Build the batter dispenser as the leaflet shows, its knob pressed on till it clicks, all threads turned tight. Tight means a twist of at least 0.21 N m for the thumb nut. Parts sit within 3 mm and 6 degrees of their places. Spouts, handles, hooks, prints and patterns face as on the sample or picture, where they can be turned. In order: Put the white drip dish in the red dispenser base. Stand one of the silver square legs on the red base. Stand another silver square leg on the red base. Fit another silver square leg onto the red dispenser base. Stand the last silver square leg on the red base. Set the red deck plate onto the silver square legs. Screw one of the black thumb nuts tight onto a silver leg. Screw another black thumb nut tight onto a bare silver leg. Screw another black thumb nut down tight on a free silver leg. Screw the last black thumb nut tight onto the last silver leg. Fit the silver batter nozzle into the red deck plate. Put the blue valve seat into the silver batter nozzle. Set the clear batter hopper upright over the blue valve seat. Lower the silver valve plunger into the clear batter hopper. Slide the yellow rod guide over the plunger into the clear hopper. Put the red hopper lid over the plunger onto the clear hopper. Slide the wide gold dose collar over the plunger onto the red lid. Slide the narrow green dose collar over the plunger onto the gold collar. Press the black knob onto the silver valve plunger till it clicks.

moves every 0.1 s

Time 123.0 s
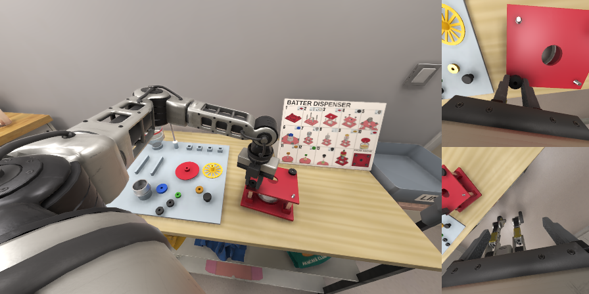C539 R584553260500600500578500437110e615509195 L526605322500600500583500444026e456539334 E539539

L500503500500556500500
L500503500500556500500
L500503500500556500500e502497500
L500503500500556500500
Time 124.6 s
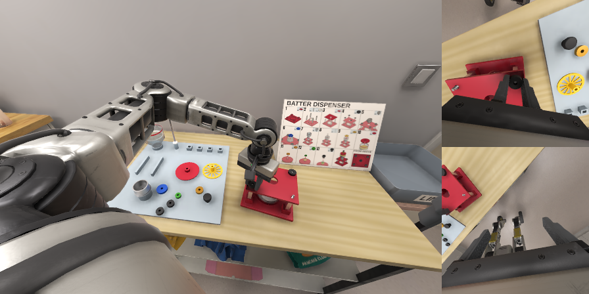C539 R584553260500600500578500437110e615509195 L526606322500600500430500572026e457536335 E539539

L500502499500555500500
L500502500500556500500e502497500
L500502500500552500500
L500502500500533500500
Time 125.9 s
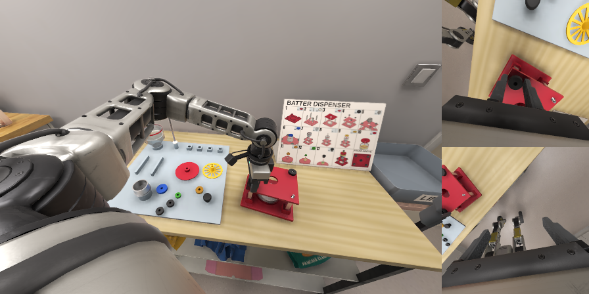C540 R584553260500600500578500437110e615509195 L526606322500600500496500600034e457535334 E539539

L500500500500450500500
L500500500500446500500e501500500
L500500500500446500500
L500499500500445499500
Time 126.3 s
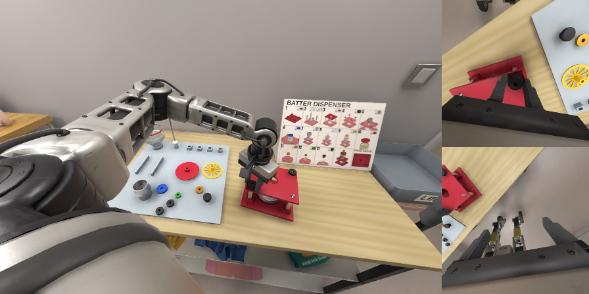C540 R584553260500600500578500437110e615509195 L526606322500600500427499568034e457535334 E539539

L500500500500445499500
L500500500500445500500
L500500500500445500500e501500500
L500500500500446500500
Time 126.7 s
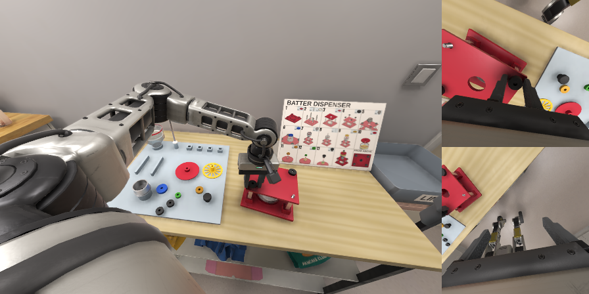C540 R584553260500600500578500437110e615509195 L526606322500600500400500501034e457536334 E539539

L500500500500446500500
L500500500500445500500
L500500500500445499500
L500500500500445499500e498500500
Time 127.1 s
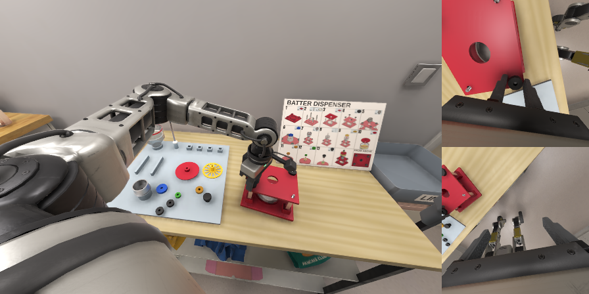C540 R584553260500600500578500437110e614509195 L526606322500600500440500420034e456538334 E539539

L500500500500445500500
L500499500500445500500
L500500500500445500500
L500500500500446500500
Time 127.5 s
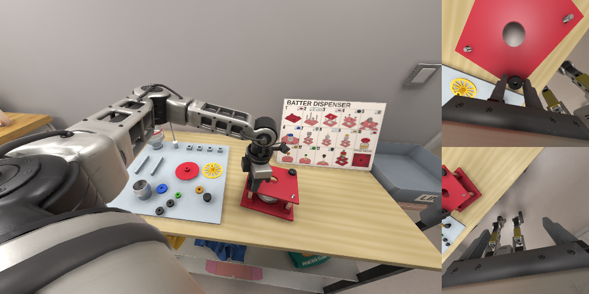C540 R584553260500600500578500437110e615509195 L526606322500600500520500402034e456539334 E539539

L500500500500446500500e500501500
L500500500500445500500
L500500500500445500500
L500500500500445500500
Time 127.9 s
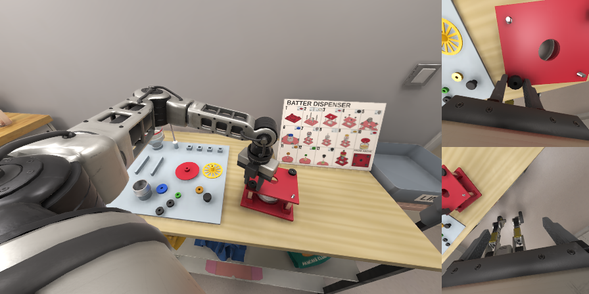C540 R584553260500600500578500437110e615509195 L526606322500600500580500440034e456540334 E539539

L500500500500445500500
L500500500500445500500e499500500
L500500500500446500500
L500500500500446500500
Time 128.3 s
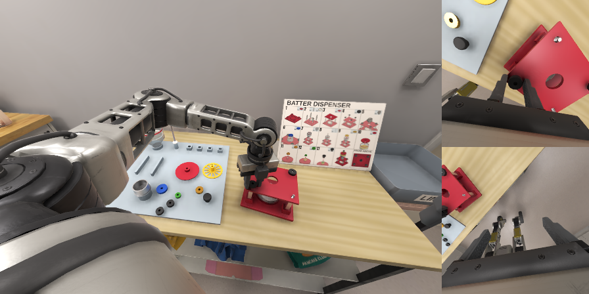C540 R584553260500600500578500437110e615509195 L526606322500600500596500529034e455541334 E539539

L500500500500445500500
L500500500500445500500
L500500500500458500500
L500500500500480500500
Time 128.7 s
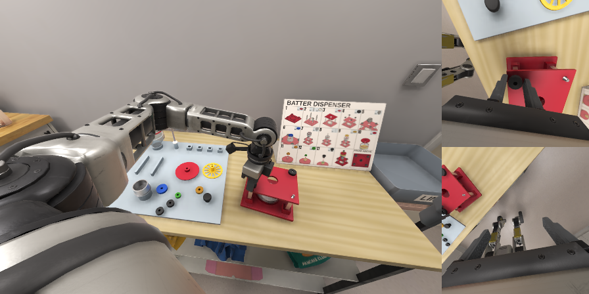C540 R584553260500600500578500437110e615509195 L526606322500600500550500587034e455543334 E539539

hold
hold
L500500500500500500482
hold
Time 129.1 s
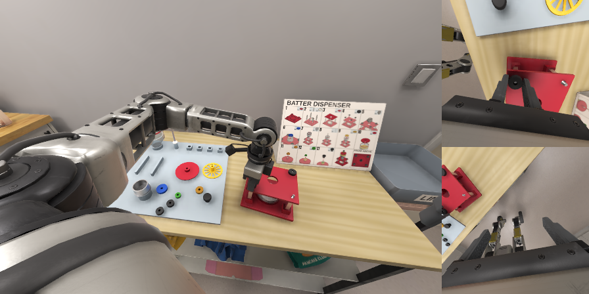C540 R584553260500600500578500437110e615509195 L526606322500600500545500589027e455543334 E539539

hold
hold
L500500500500513500500e500494501
L500500500500535500500
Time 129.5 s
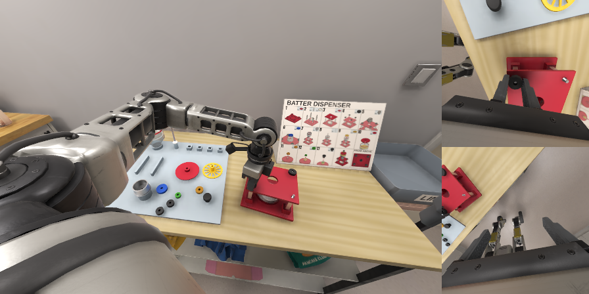C540 R584553260500600500578500437110e615509195 L526606322500600500559500581027e455542334 E539539

L500500500500550500500
L500500500500554500500
L500500500500554500500
L500500500500555500500
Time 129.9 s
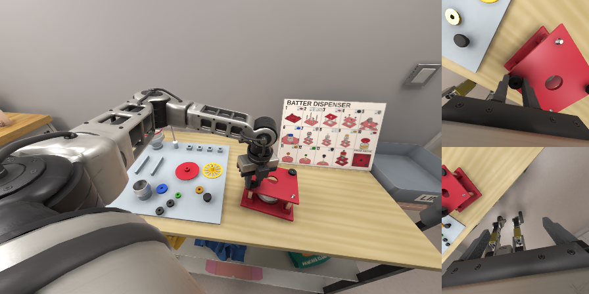C540 R584553260500600500578500437110e615509195 L526606322500600500599500513027e455541334 E539539

L500500500500555500500
L500500500500555500500e500493501
L500500500500555500500
L500500500500555500500
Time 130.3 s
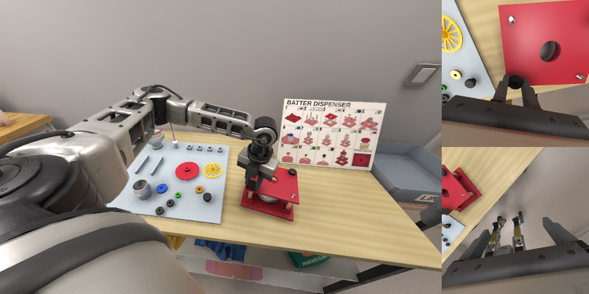C540 R584553260500600500578500437110e615509195 L526605322500600500576500435027e456539334 E539539

L500500500500555500500
L500500500500555500500
L500500500500555500500
L500500500500554500500
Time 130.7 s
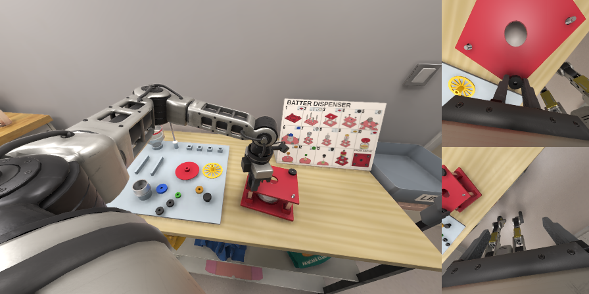C540 R584553260500600500578500437110e615509195 L526605322500600500503500400027e456538334 E539539

L500500500500554500500e502496500
L500500500500555500500
L500500500500555500500
L500500500500555500500
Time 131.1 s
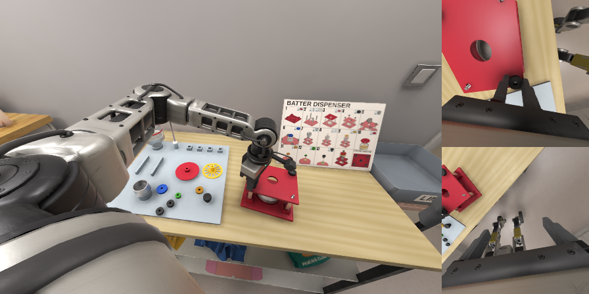C540 R584553260500600500578500437110e615509195 L526606322500600500428500431027e456538334 E539539

L500500500500555500500
L500500500500555500500e502496500
L500500500500555500500
L500500499500555500500
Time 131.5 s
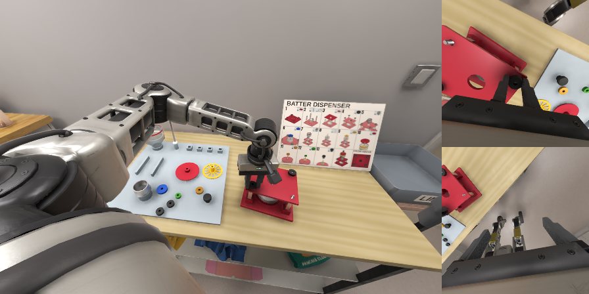C540 R584554260500600500578500437110e615509195 L526607322500600500400500507027e456537334 E539539

L500500500500555500500
L500500500500555500500
L500500500500554500500e502496500
L500500500500555500500
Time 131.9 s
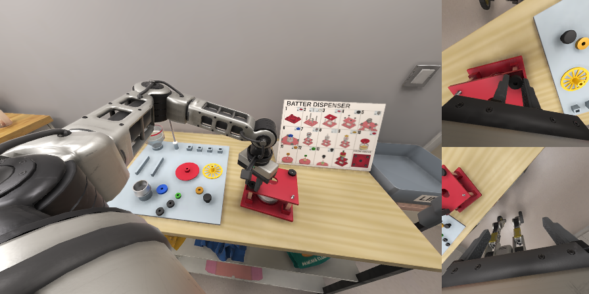C540 R584554260500600500578500437110e615509195 L526607322500600500438500579027e456536334 E539539

L500500500500555500500
L500500500500555500500
L500500500500542500500
L500500500500520500500
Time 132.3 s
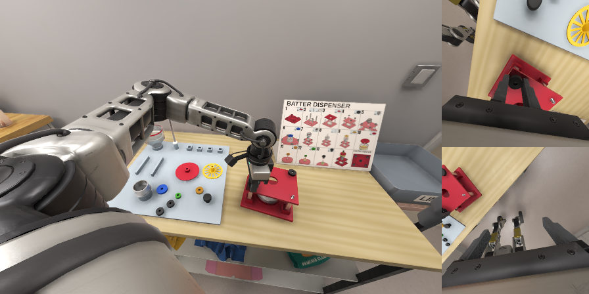C540 R584554260500600500578500437110e615509195 L526607322500600500502500600027e456536334 E539539

hold
hold
L500500500500500500510
L500500500500500500507
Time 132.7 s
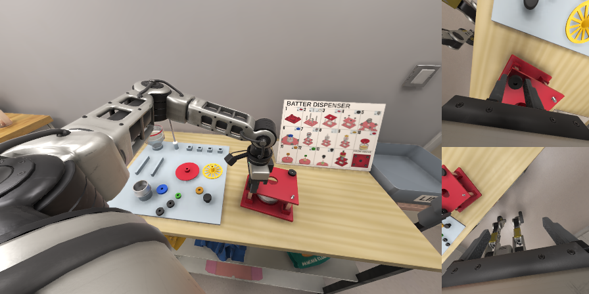C540 R584554260500600500578500437110e615509195 L526607322500600500504500600037e456536334 E539539

hold
hold
L500500500500496500500
L500500500500477500500
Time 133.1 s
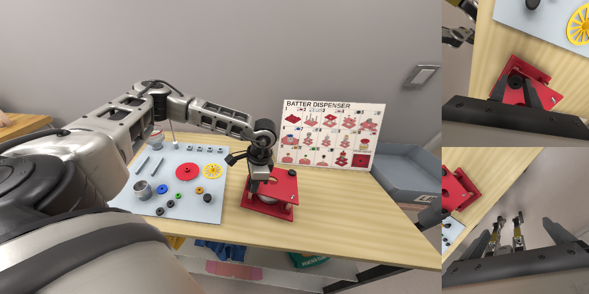C540 R584554260500600500578500437110e615509195 L526607322500600500497500600034e456536334 E539539

L500500500500456500500e502500500
L500500500500447500500
L500499500500446500500
L500500500500445500500
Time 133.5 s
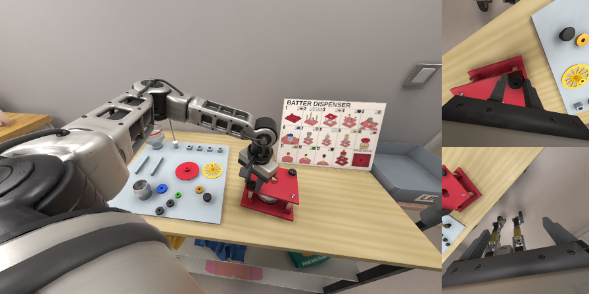C540 R584553260500600500578500437110e615509195 L526606322500600501426500568034e457535334 E539539

L500501500500445500500e500501500
L500500500500445500500
L500500500500445500500
L500500500500445500500
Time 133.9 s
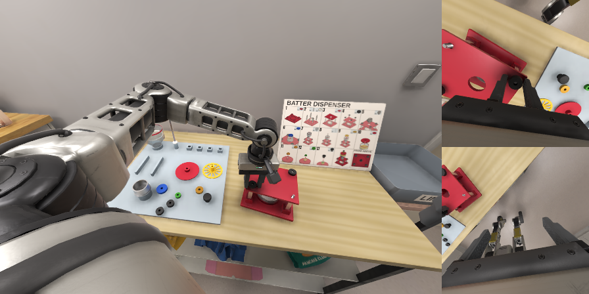C540 R584553260500600500578500437110e615509195 L526606322499600500400499491034e457536334 E539539

L500500500500446499500e499500500
L500500500500446499500
L500500500500445500500
L500500500500445500500
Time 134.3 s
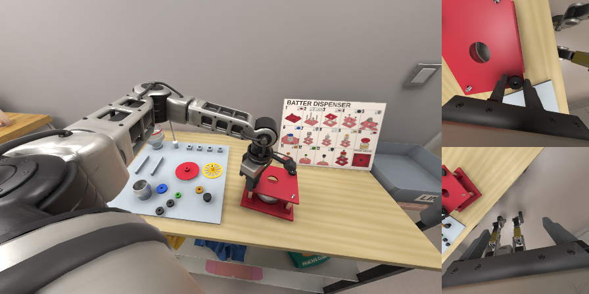C540 R584553260500600500578500437110e615509195 L526606322500600500432500427034e456537334 E539539

L500500500500445500500
L500500500500445500500
L500500500500445500500e499500500
L500500500500446500500
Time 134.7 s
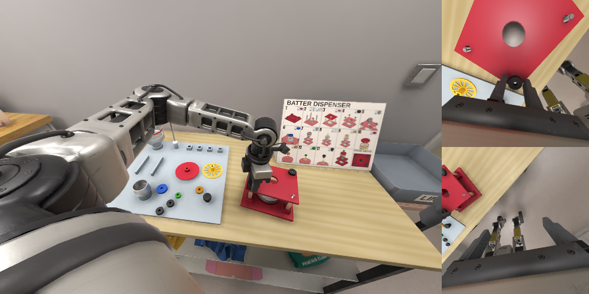C540 R584553260500600500578500437110e615509195 L526606322500600500519500402034e456539334 E539539

L500500500500446500500
L500501499500445500500
L500500500500445500500
L500500500500445500500e499501500
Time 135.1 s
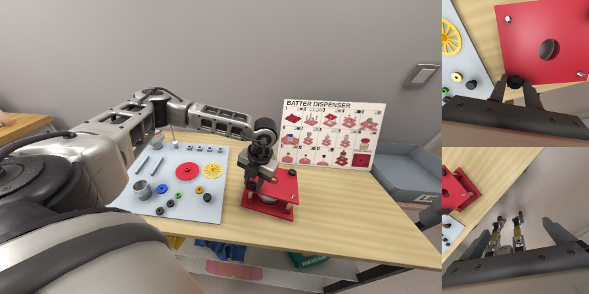C540 R584553260500600500578500437110e615509195 L526606322500600500586500448034e456540334 E539539

L500500500500445500500
L500500500500445500500
L500500500500445500500
L500500500500446500500
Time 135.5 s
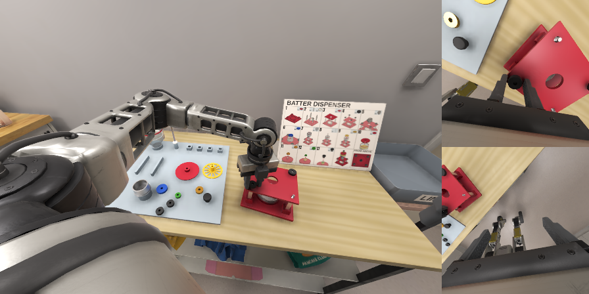C540 R584553260500600500578500437110e615509195 L526606322500600500596500529034e455541334 E539539

L500500500500446500500e500500500
L500500500500445500500
L500500500500449500500
L500500500500468500500
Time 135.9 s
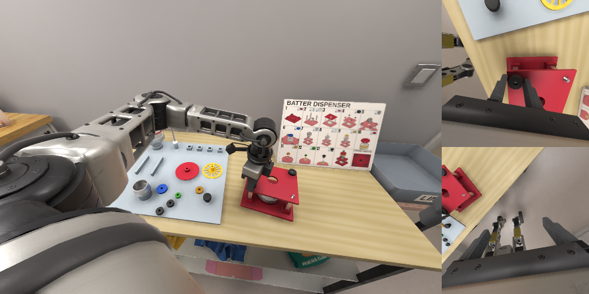C540 R584553260500600500578500437110e615509195 L526606322500600500549500587034e455542334 E539539

hold
hold
L500500500500500500482
hold
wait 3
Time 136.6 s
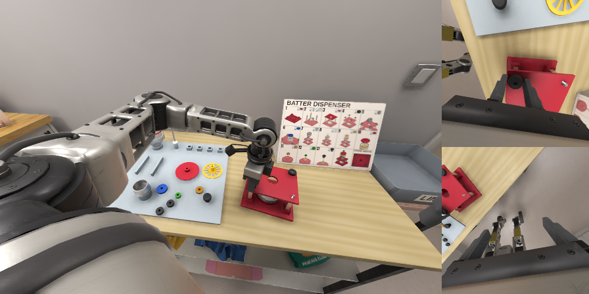C540 R584553260500600500578500437110e615509195 L526606322500600500545500589034e455543334 E539539

hold
hold
hold
L500500500500504500500
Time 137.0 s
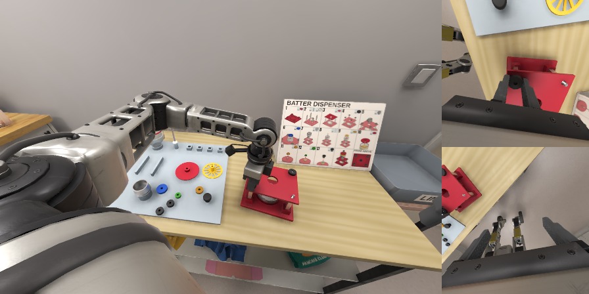C540 R584553260500600500578500437110e615509195 L526606322500600500546500589026e455543334 E539539

L500500500500523500500
L500500500500544500500
L500500500500553500500
L500500500500555500500e501494501
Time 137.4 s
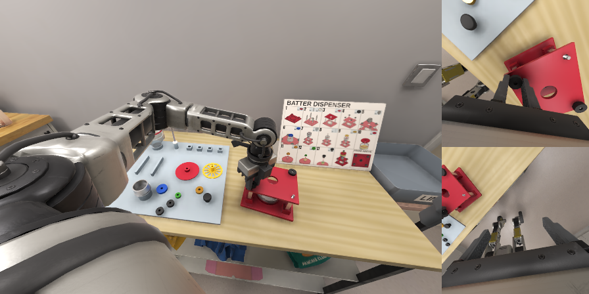C540 R584553260500600500578500437110e615509195 L526606322500600500590500543026e455542334 E539539

L500500500500555500500
L500500500500555500500
L500500500500555500500
L500500500500555500500
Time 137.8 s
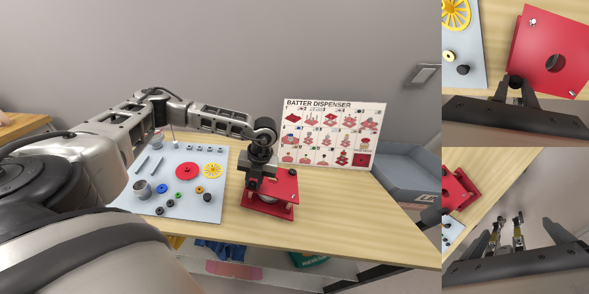C540 R584553260500600500578500437110e615509195 L526606322500600500592500461026e456540334 E539539

L500500500500554500500e502496500
L500500500500554500500
L500500500500555500500
L500500500500555500500
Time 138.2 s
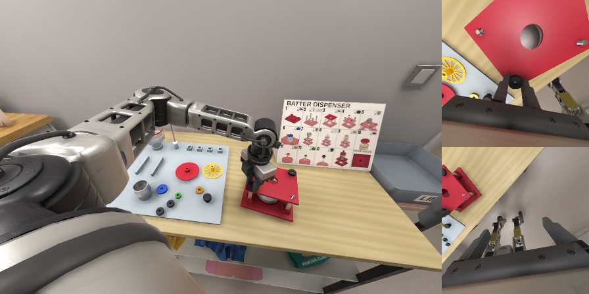C540 R584554260500600500578500437110e615509195 L526606322500600500534500406026e456540334 E539539

L500500500500555500500
L500500500500555500500e500494501
L500500500500555500500
L500500500500555500500
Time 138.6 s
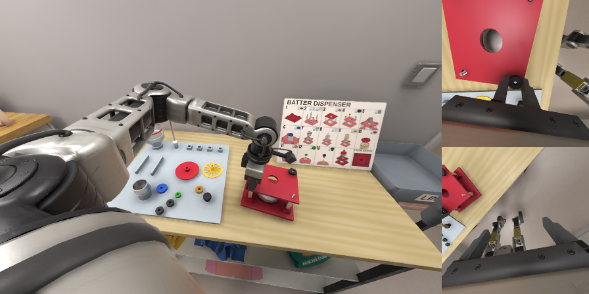C540 R584552260500600500578500437110e614509195 L526605322499600500453500412026e456537334 E539539

L500500500500555500500
L500500500500555500500
L500500499500555500500
L500500499500555500500e502495500
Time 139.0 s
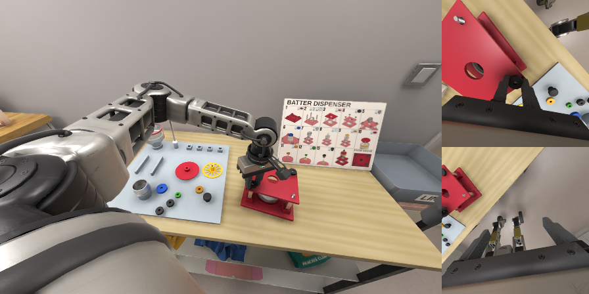C540 R584553260500600500578500437110e614509195 L526606322500600501403500476026e456537334 E539539

L500500500499555500500
L500500500499555500500
L500500499500554500500
L500500499500554500500
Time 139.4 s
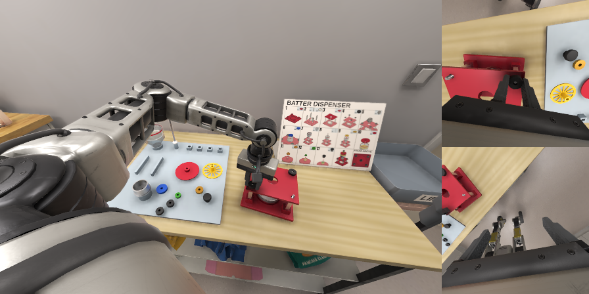C540 R584553260500600500578500437110e615509195 L526606322500600501417500556026e456536334 E539539

L500500499500555500500
L500500500500555500500e502496500
L500500500500555501500
L500500500500551501500
